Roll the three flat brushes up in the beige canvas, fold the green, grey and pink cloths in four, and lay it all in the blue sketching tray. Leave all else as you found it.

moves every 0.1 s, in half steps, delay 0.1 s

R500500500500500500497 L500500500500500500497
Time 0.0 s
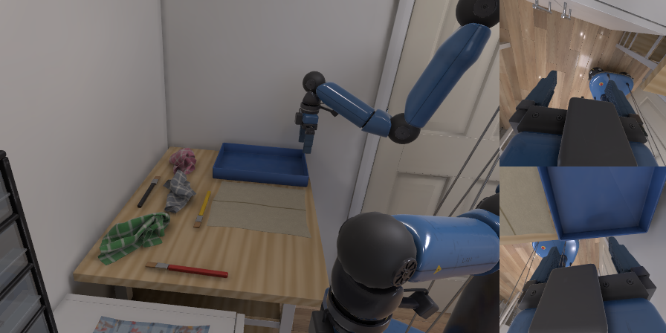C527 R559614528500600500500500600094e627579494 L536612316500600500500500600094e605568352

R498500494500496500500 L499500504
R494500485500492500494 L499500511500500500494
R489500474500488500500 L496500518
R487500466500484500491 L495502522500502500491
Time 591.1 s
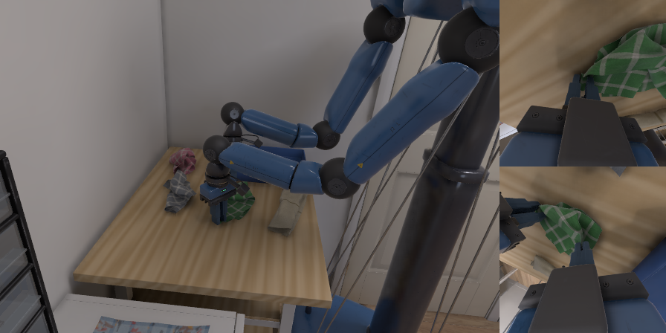C527 R495634483503595470463529588002e571593508 L488645452504600504572495569013e560587419

L502502501
L500502500500500500497
L500502500
L500502500500498500497
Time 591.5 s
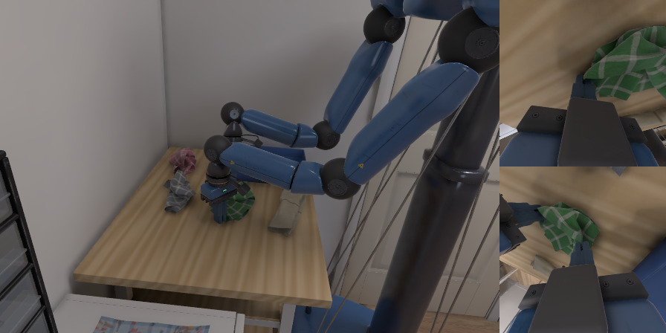C527 R495634483503595470463529588002e571593508 L488645452504600504572494569003e560587419

hold
hold
L500504500500500500505
hold
hold
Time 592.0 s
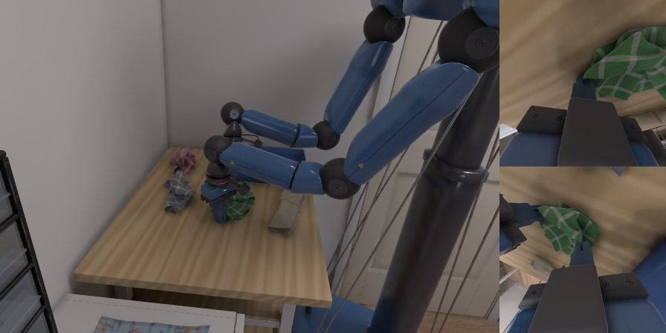C527 R495634483503595470463529588002e571593508 L488645452504600504572494569003e560587420

hold
hold
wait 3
R498496501501496504500 L499494496499504504500
R499494502502490508500 L498482494498508509500
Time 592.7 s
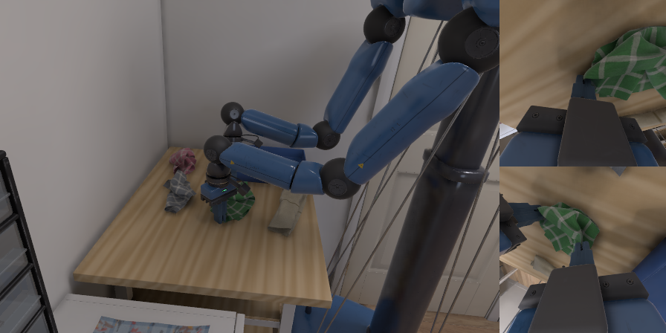C527 R495633483503595470463529588002e571593508 L488645452504600504572494569003e560587420

R501490502504484514500 L500470492497512513500
R500488500507482517500 L501462489496516516500
R500486500507480519500 L503458487494516516500
R499484502507478519500 L503460487496516516500
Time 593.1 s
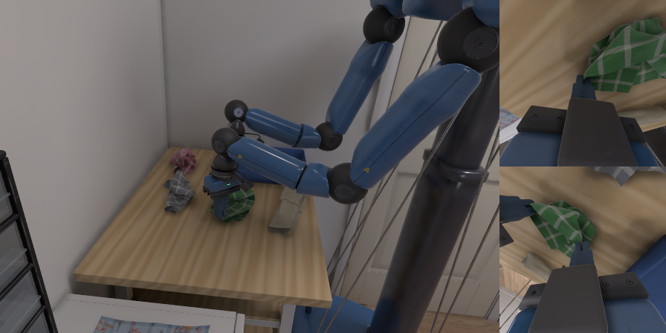C527 R494631484496596473450521584002e573594508 L488638450494600501579504561003e564590418

R499482502509478518500 L503462489495516514500
R501482502509478518500 L508464490495518514500
R503480503511478520500 L510464489498518515500
R507476502514476521500 L513464488498518515500
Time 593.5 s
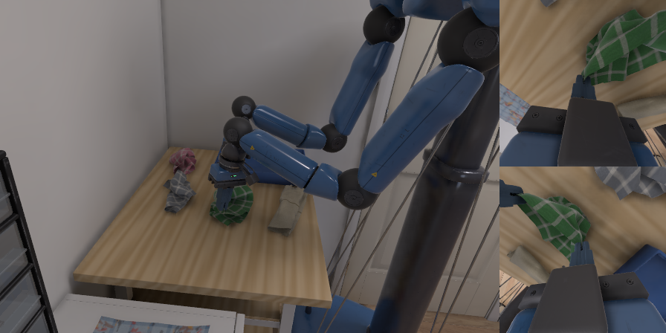C527 R494627484486597478434507575002e577595508 L490630447483599500585515550003e569592417

R509474502514476521500 L517462487498518515500
R509474502514476521500 L520462489498518515500
R509472502514474521500 L520464491496518516500
R511472501513474519500 L520464491495518514500
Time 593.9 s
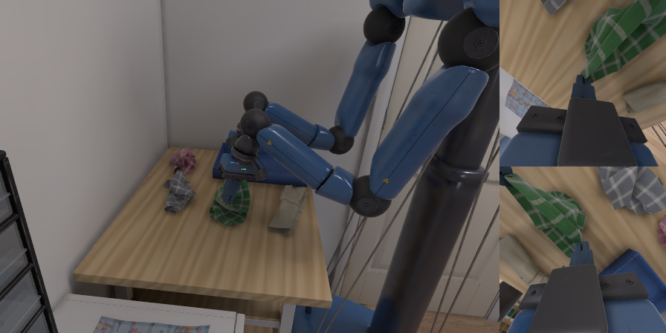C527 R496622485473595484421488561002e583597508 L493621445472596501589526538003e577595414

R511472501511476520500 L521466492497518513500
R513472501513478519500 L521466494497516513500
R517470502515478519500 L524464496496514516500
R521468503519478518500 L526462495494514516500
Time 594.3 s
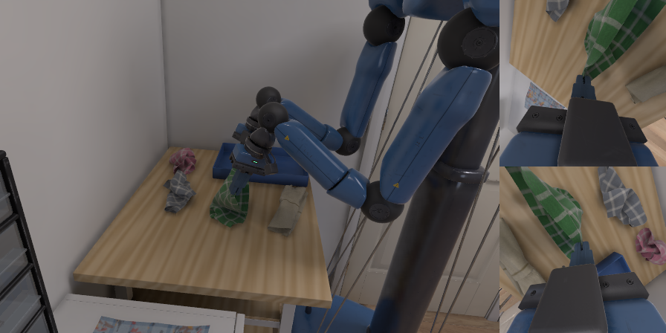C527 R498615485462592488415471543002e589598508 L498613443462592503590536525002e583596411

R527466501521478517500 L530462494492516517500
R531466500521476517500 L534462495490516517500
R533464500521476517500 L534462495490514517500
R533464502521478515500 L532464498492514517500
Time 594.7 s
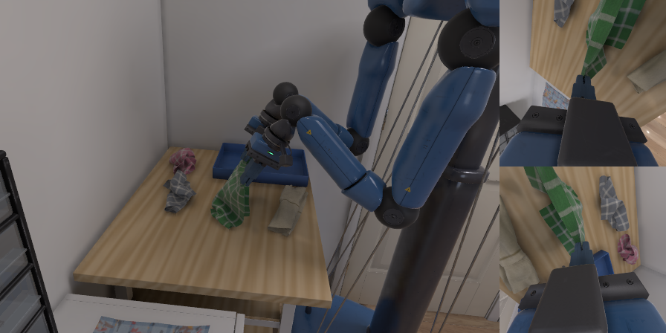C527 R505608485451587493414454522002e597598510 L505605443450587503586549512002e591598408

R531468500518482514500 L529468499493512514500
R527474499516484512500 L526472497495510512500
R519482501511488510500 L518480497496508507500
R513488501508494506500 L512488497495504505500
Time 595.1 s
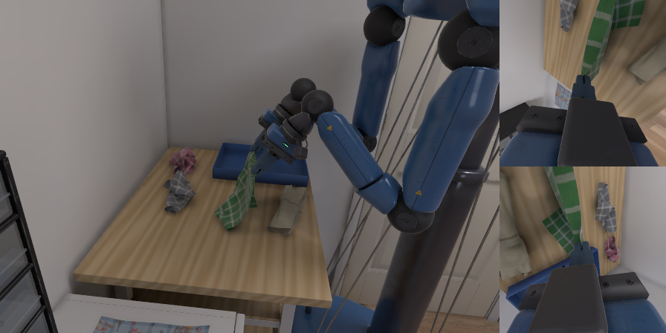C527 R511601485443582497418443504002e604598512 L511598442442581504582558502002e598598405

R506494500 L506494498
hold
R498502501500500500500
hold
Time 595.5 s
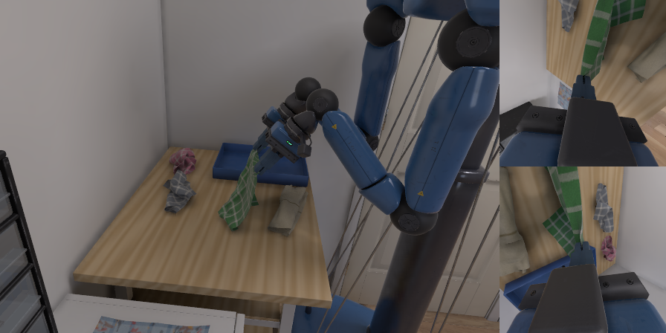C527 R512600485442581498419442501002e606598514 L512597442441580503581559500002e599598404

R501500502
hold
hold
hold
R498498501 L499498498
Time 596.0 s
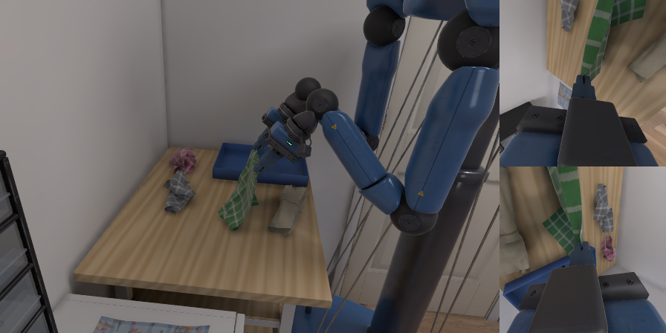C527 R512600485441581498419441501002e606598514 L512597442441580504581559500002e599598404

R500488500e498488499 L499486498e500486500
R500472500e500470500 L499470498e500470500
R500458500e498460499 L500456500e499460502
R500452500e493460496 L500450500e495458503
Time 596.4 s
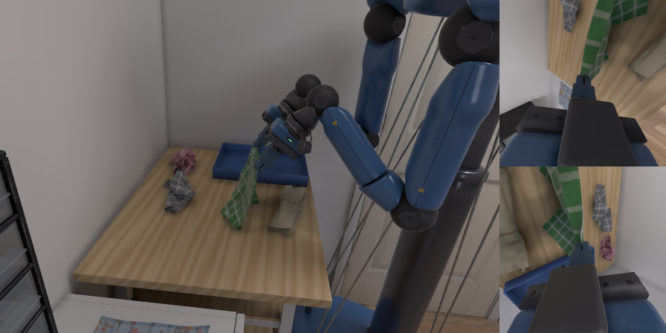C527 R512597485441581498419441501002e606595514 L512594442441580504581559500002e599595404

R501454502e493460498 L499454498e495460503
R499460502e498460499 L499460498e500460500
R498472501e507460502 L500472500e507460494
Re507476504 L500488500e509476494
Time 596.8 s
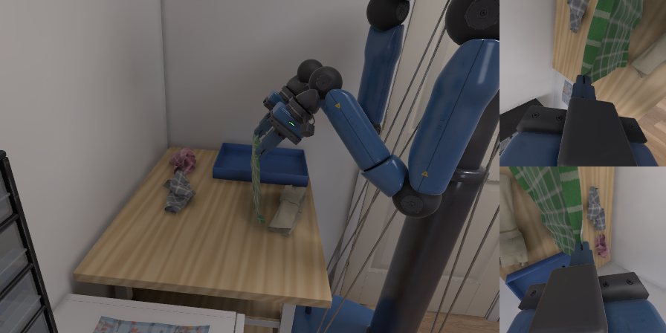C527 R512586485442581498419442501002e605586513 L512583442441581503581559500002e598586405

hold
hold
hold
hold
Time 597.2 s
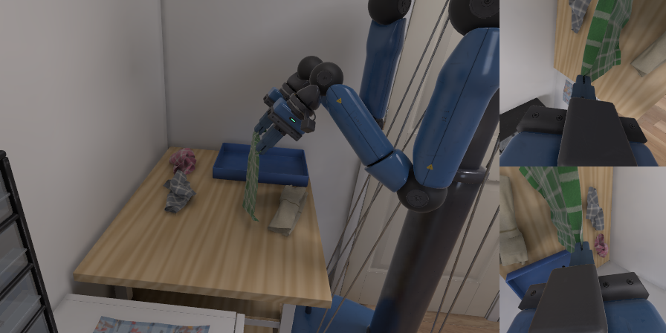C527 R512585485442581498419442501002e606583514 L512582442441580503581559500002e599583404

hold
hold
hold
hold
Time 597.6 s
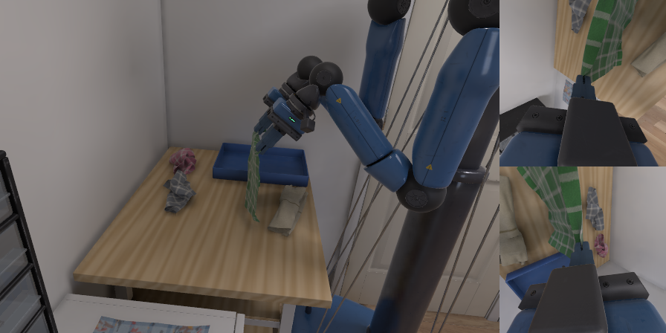C527 R512585485442581498419442501002e606583514 L512582442441581503581559500002e599583404

hold
hold
hold
hold
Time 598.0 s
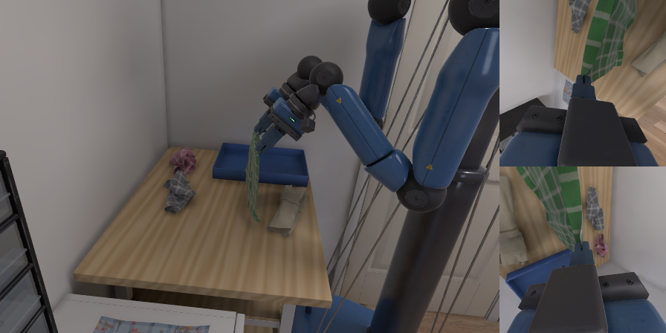C527 R512585485442581498419442501002e606583514 L512582442441581503581559500002e599583404

hold
hold
hold
hold
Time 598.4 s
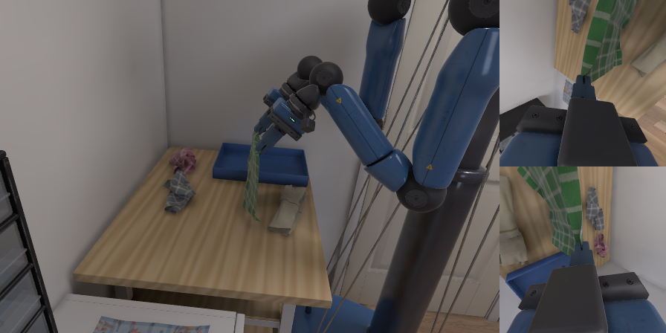C527 R512585485442581498419442501002e606583514 L512582442441581503581559500002e599583404

hold
hold
hold
hold
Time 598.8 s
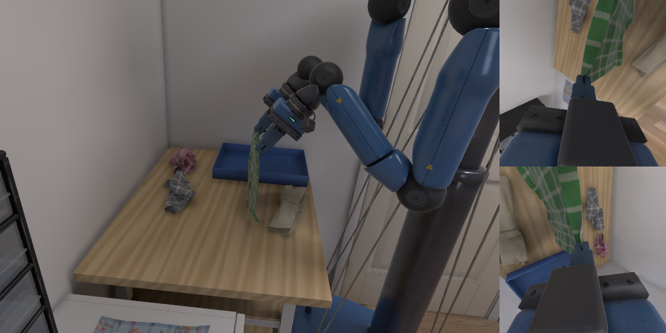C527 R512585485442581498419442501002e606583514 L512582442441581503581559500002e599583404

hold
hold
hold
hold
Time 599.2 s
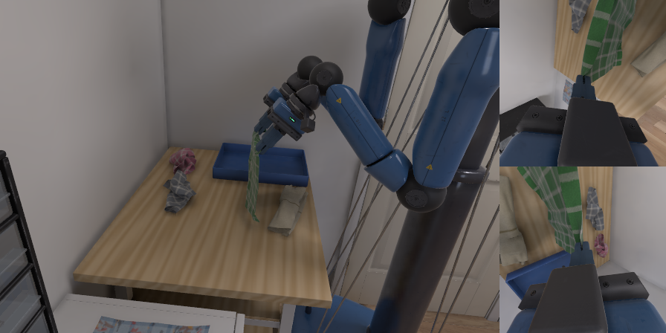C527 R512585485442581498419442501002e606583514 L512582442441581503581559500002e599583404

hold
hold
hold
hold
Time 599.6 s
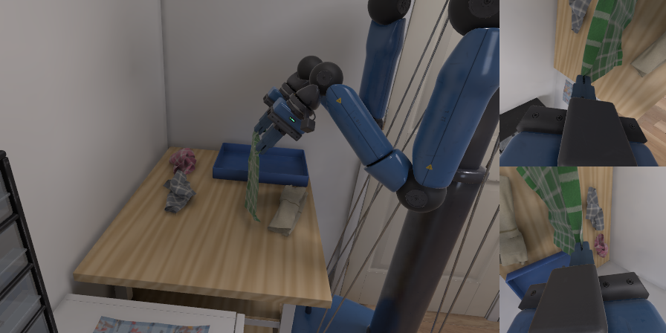C527 R512585485442581498419442501002e606583514 L512582442441581503581559500002e599583404

hold
hold
hold
hold
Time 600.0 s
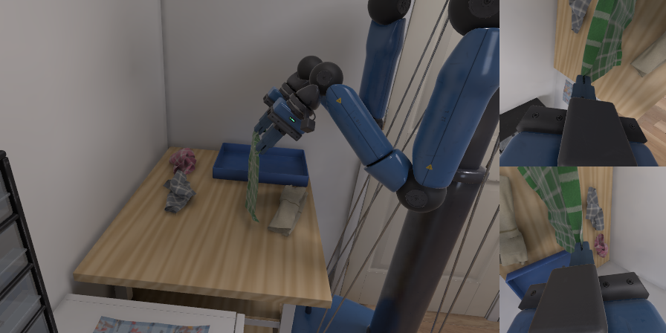C527 R512585485442581498419442501002e606583514 L512582442441581503581559500002e599583404

R509508502501500498500 L504508499499500498500
R515516500501500496500 L510518497497498495500
R515524500 L512524497495498495500
R513530501501502496500 L510528497495498495500
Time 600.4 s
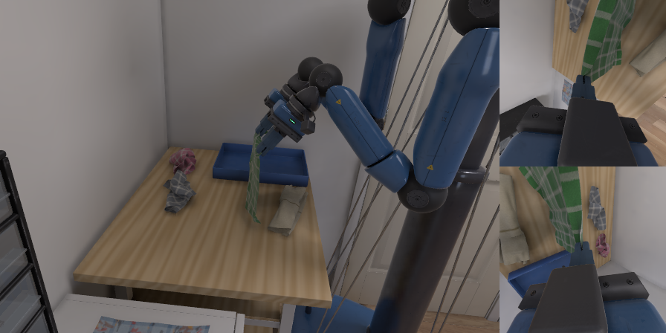C527 R514587485443582498418443501002e608583514 L513584442442582503582558500002e600583404

R507530502 L502530499497500495500
R496530501501500498500 L494530500499500496500
R486532502501500496500 L484532500
R480532501 L477534500499500498500
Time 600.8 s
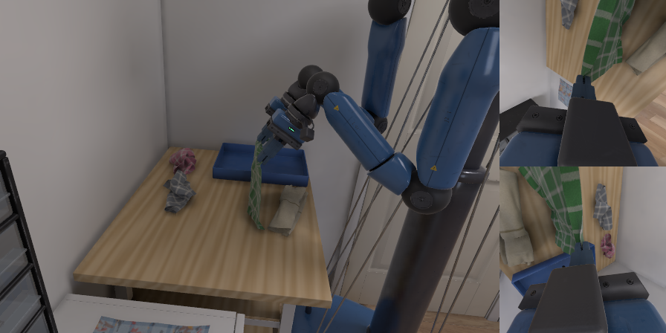C527 R515593485445583498417445501002e611583516 L514590442445584500584555499002e601583402

R478532502 L473534499
R474534503499500498500 L469534500499500498500
R474532503 L469534500
R473530501501500498500 L469532500499500498500
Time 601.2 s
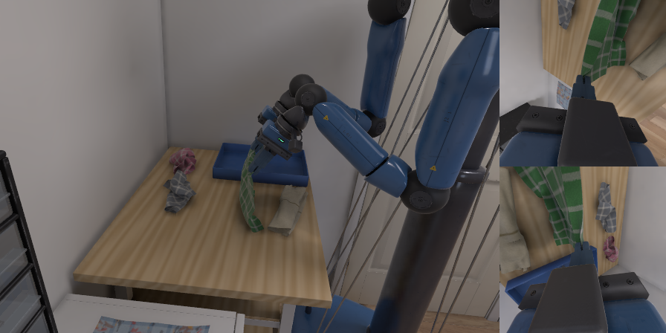C527 R510601485447585498415447501002e609583514 L508598442446584500584554499002e600583403

R472532503 L471532499
R472532503 L468532498499500498500
R471530501499500498500 L468530498
R469530502 L467530500
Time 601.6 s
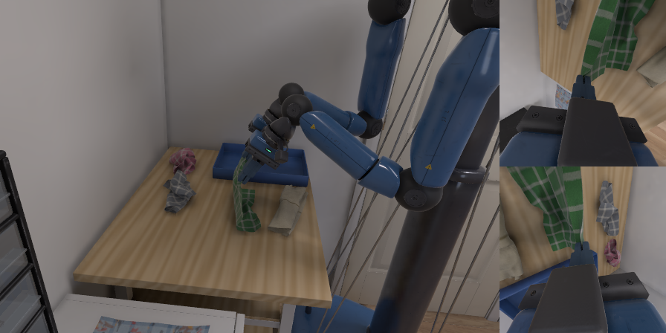C527 R504608485448585498415448501002e605583513 L501605442448585500585552499002e597583405

R468528502 L465530501499498498500
R468528502501500498500 L465530499
R466530503 L465530499501500498500
R466528503 L463530499
